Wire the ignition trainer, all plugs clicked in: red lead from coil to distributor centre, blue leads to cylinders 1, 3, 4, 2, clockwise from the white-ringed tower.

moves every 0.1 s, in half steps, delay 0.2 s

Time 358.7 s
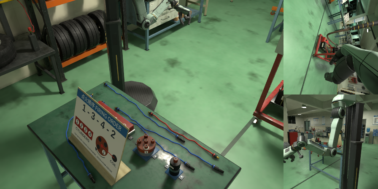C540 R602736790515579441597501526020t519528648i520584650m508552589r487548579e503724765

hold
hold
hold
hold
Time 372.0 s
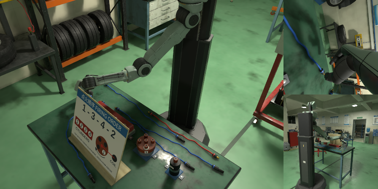C540 R405763574522582553407500538020t520528649i520584650m508552589r487548579e499712572

R504522513t500499500i500501500
R510542526501502502500t500501500i500498500
R510544526t500502500
R505532515t500508499i501492499m500500498r500501498
R504524507t500502500i500498500m500501500r500501500
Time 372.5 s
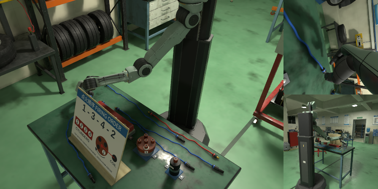C540 R406769577522582553408500539020t519529648i520584650m508552589r487548579e501715575

R503518503t500503499i500496499
R501512502t501509498i502490498m500500498r500500498
R501510502t500499500i500499500m499500501r500499501
Rt500503500i500497500m500500499r500500499
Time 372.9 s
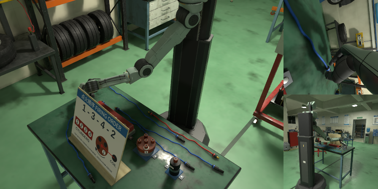C540 R407774579522582553408500539013t520534648i520579649m508553589r487549579e501715575

Rt499494502i499507502m500500502r500500502
Rt500495502i499508502m500500501
Rt500494501i499509501
R501506502i499507501
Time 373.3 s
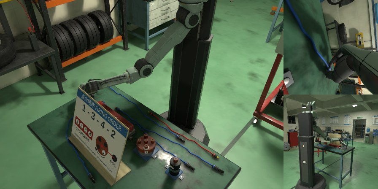C540 R407775579522582553408499539010t519535648i521576649m508552589r487549579e501715575

R501508502i499505501
hold
Rt501502500i500501500
Rt501505500i501496500
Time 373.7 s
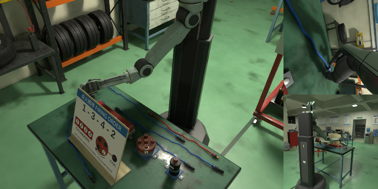C540 R407775579521582553408499539016t519531649i520581650m508552589r487549580e501715575

Ri501494500
Rt501505500
R502510501t501504500i501493500
Rt500504500i501492499
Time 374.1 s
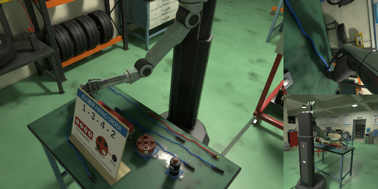C540 R406775579521582553408499539011t519535649i520579651m508552589r487549580e501715575

Rt500504500i501492499
Rt500504500i501491499
Rt500504500i501491499
Rt500504500i501490499
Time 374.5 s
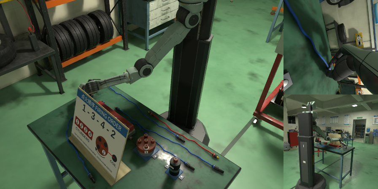C540 R406774579521582553408498539005t519540649i521576651m508552589r487549580e501715575

Rt501505498i502489497
Rt502516494i504479492m500500497r500500497
Rt503526489i506469486m500500496r500500496
Rt503529488i506467485
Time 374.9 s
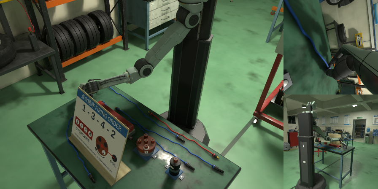C540 R406774579521582554408498539002t519542648i521573651m508552589r487549579e501715575

Rm500500496r500500497
Ri506468486m500500496r500500497
Rm500500496r500500497
Rt504527489m500500496r500501497
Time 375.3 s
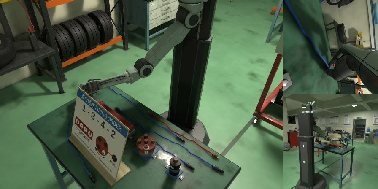C540 R406774579521582554408498539000t519543648i521572651m508553583r487549574e501715575

Rm500500496r500501497
hold
Rm500500497r500501497
R504506499497500497500
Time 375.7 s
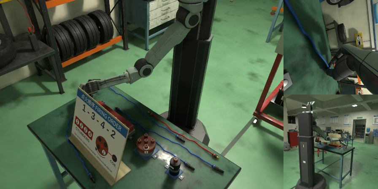C540 R406774579521582554408498539001t519543648i521572651m508553579r487550571e501715575

R504480501496502499500m500501498r500501498
R503450503494506502500
R499418509491512505500t503525490i505471488m500501499r500501499
R498402513488518510500t504528489i506468486
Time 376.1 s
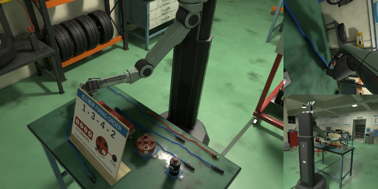C540 R407769579521583551409499540001t519543648i521572651m508554576r487551568e502717576

R496396520485522513500
R495396525483524513500
R494394527484526515500
R494394527484526517500
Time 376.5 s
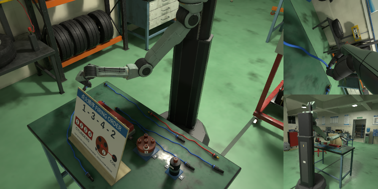C540 R406748583520591538416496554001t519543648i521572651m508554576r487552568e500715579

R495394531483526520500
R495394531482524522500
R497400530484518524500
R499402530485512527500
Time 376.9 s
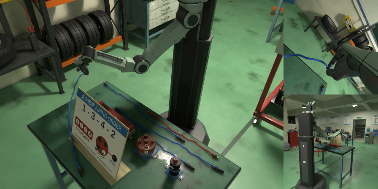C540 R404724588510597522429492570001t519543648i521572651m508554576r487552568e495711582

R498402528485508532500
R499402530485504532500
R499402530484500530500
R497400532482498531500
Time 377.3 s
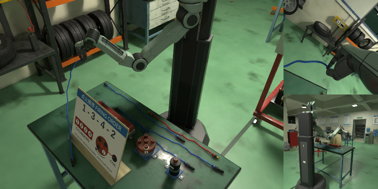C540 R402703594488599509436485575001t519542648i521572651m508554576r487552568e492710585

R497402532482492529500
R497406532481486527500
R497412530480482523500
R496416528480478523500
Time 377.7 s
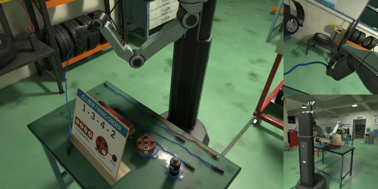C540 R401681601467594494435482574001t519542648i521572651m508554576r487552568e488706592

R496420528479476521500
R496424526478474517500
R496426526479472513500
R495430525478472511500
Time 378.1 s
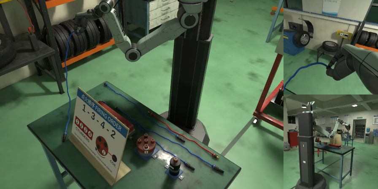C540 R399662606456586473425482564001t519542648i521572651m508554576r487552568e483700605

R494430523477470507500
R496430520478468505500
R500432515480468502500
R506434505479468498500
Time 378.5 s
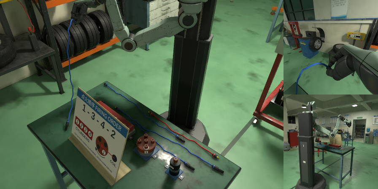C540 R399646609460578451413486548001t519542648i521572651m508554576r487552568e478689621

R515442489479468498500
R525456473481468500500
R533480457480466498500t506529488i506469487
R536504447482466495500
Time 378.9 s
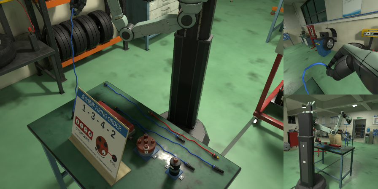C540 R403633607475570433404492527001t519542648i521572651m508554576r487552568e476679632

R534522441483466493500
R534534440484466490500
R536544435486468490500
R540552431486470490500
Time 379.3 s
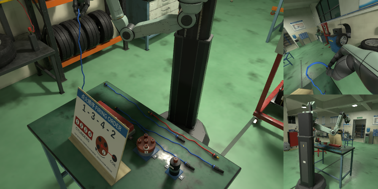C540 R412636594497562421400499503001t519542648i521572651m508554576r487552568e478683632

R542554426491480492500
R548556423495490497500
R551558420t504523492i504476491r500500499
R551556422t504517494i503481493m500500499
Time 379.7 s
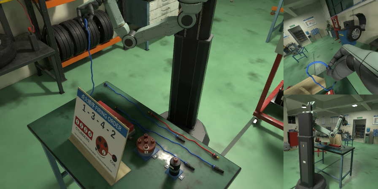C540 R422647579512556418401503488001t519542648i521572651m508554576r487552568e482695624

R550556424t504516495i503482494
R548556425501498498500t504515495i503484494
R550556424t503514496i503485495
R550554424501498498500i502485495m500500501
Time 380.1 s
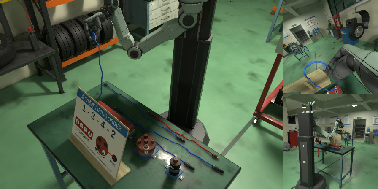C540 R433660562512556418401504488002t520541648i521572651m508554575r487552567e490710612

R550554424
R550554424
R550554424
R552554424
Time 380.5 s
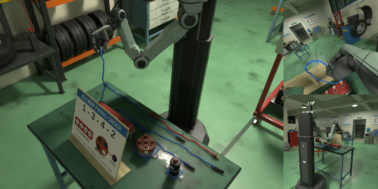C540 R445672545513556419401505487002t521541649i521572651m508554576r487552567e501721601

R552554424
R550556424
R550554424500500500500
R551554426
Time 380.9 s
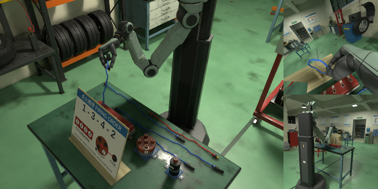C540 R456684528513557419401505487003t521541649i521572651m508554576r487552567e516731591

R551554426
R550554424t500514495
R550556424
R550556424
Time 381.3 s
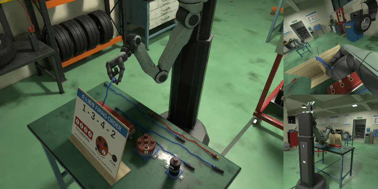C540 R467697511513557419401505487002t522541649i521572651m508554576r487552567e532738586

R550554424
R551554426
R551556426
R550554424t501517495i503482494r500500501
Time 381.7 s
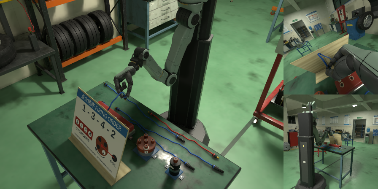C540 R479709494514557419401505487002t521541648i521572651m508554576r487552567e545742585

R548554425t500515495i503484495
R549558427t500514496i502485496
R549558427t500517495i503482494
R547558429t501520493i504479492
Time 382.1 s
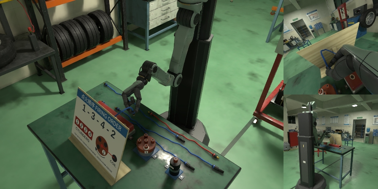C540 R490721477513557419401505487002t521542648i521572651m508554576r487552568e553743585

R543558435t501523492i504476491
R539556442t502525490i505474489
R534554452t503528488i505471487
R524552463t502526490i501472488
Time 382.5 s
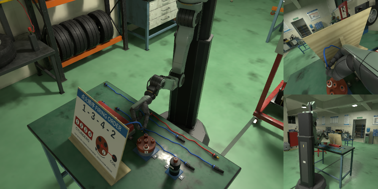C540 R500734463513557419401505487001t520542648i525571651m508554576r487552568e557744584

R514548479i497478489
R508542491t506517493i501480490
R501524498t504491504i496508503m500498514r500497512
Rt506495504i499504503
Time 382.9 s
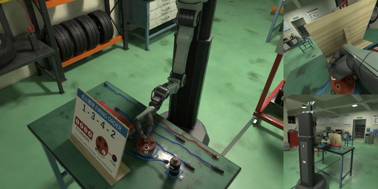C540 R504745457513557419401505487000t514552645i523561647m508554576r487552568e559744584

R498500501t505497503i499502502
R500500500t502502501i500497500
Rt501503500
R498480501502500501500t501499500i500501500
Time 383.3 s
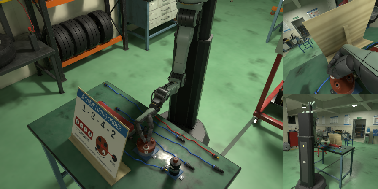C540 R504746457513557419401505487000t519547648i522564650m508552590r487549579e559744584

R495452504504498501500t500490501i498510501
R478440517509496503500t500482500i498516500
R453448537517496507500t500483500i498517500
R434462551521494508500i499511499
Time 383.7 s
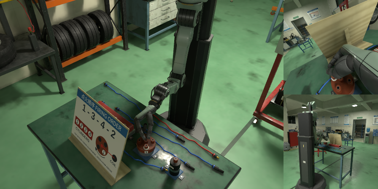C540 R501738459513560421401504486004t519539649i521573651m508552590r487549580e557743581

R422482561524494509500
R419494562526492509500
R421496562528492510500
R421494562531492512500
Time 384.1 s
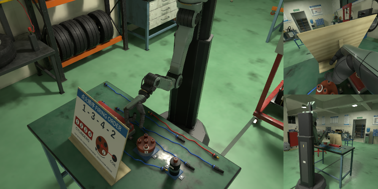C540 R485734472513574433402500481020t519528649i520583650m508552590r487549580e549741578

R421496562533492513500
R421498562533492513500
R422498559533492513500
R422496559533492513500
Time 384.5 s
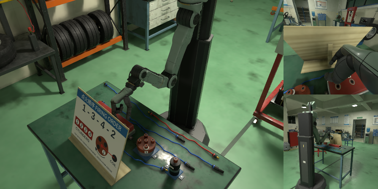C540 R467733487509588453403496474020t519528649i520584650m508552590r487549580e539737575

R424496559535492512500
R426498558535492512500
R425498556534492515500
R423500557534492515500
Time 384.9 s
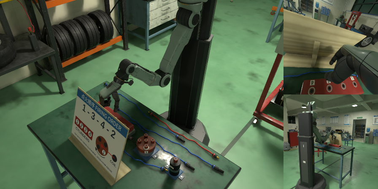C540 R450733501502598478406495466020t519528649i520584650m508552590r487549580e528732572

R424504559533492513500
R424508559533492513500
R424514561533492513500
R426520558531492513500
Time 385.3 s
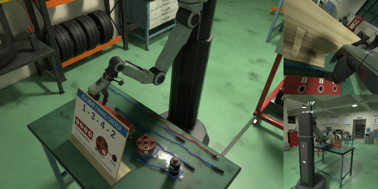C540 R432734515493600503409495459020t519528649i520584650m508552590r487549580e519727571

R426528558529492514500
R429540555527492515500
R432550552527494513500
R439558548524494511500
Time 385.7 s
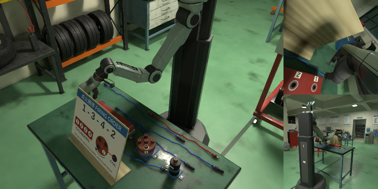C540 R415741529483595525412497452020t519528649i520584650m508552590r487549580e514725573

R448560541520494511500
R460560535517494509500
R471558528513496509500
R481554518506498506500
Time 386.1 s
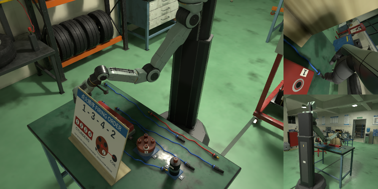C540 R403753539476589540415501448020t519528649i520584650m508552590r487549580e512724575

R489546512
R496530507501500502500
hold
hold
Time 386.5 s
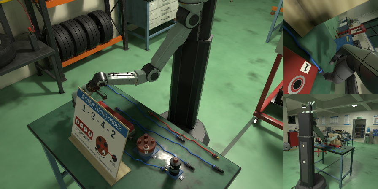C540 R399763543474587543415501447020t519528649i520584650m508552590r487549580e513725577

hold
hold
R494524508498498501500t500499500i500501500
R488546516t500503500i500499500
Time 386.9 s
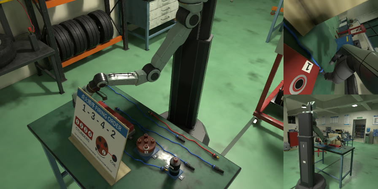C540 R400763543474586543415500447020t519528649i520584650m508552590r487549580e513726577

R490546516t500505500i500498500
R492532509t501509499i501493499m500500498r500500498
R497522505t500502500i500498500m499500500r500500501
R499516502t500503499i500497499r500500501
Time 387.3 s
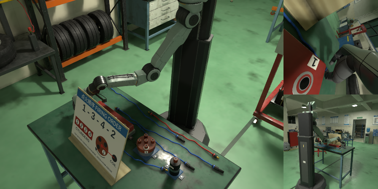C540 R397772545473587542415500447014t520533649i520581650m508552589r487549579e513726579

R501512502t499498500i499501500m500500501
R501510502
R500508500i500501501
Ri500502500
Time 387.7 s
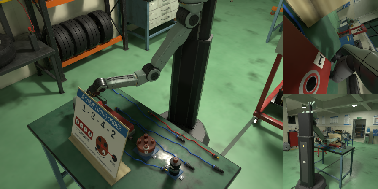C540 R397775546473587542415499447013t519534648i520580649m508552589r487549580e513726579

Rt501504500i500498500m500500499r500500498
Rt501506499i501495499m500499496r500500496
Rt501510498i501492498
Rt502517495i502483495m500500496r500500496
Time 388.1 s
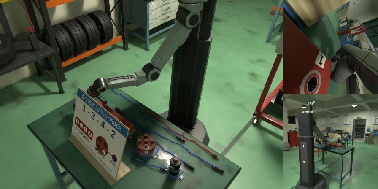C540 R397775546473587542415499447010t519536648i520579649m508552588r487549578e513726579

Rt503525491i504476491m500500496r500500497
Rm500500496r500500497
Rt503522492i504478492m500500496r500501497
Rt503523492i504477492m500500496r500501497
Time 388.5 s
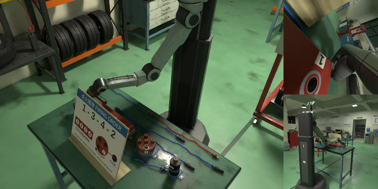C540 R397775546473587542415499447000t519543647i521573648m508552583r487549574e513726579

Rt503523491m500500496r500501497
Rt503524491i504476491m500501497r500501497
hold
Rm500502498r500501498
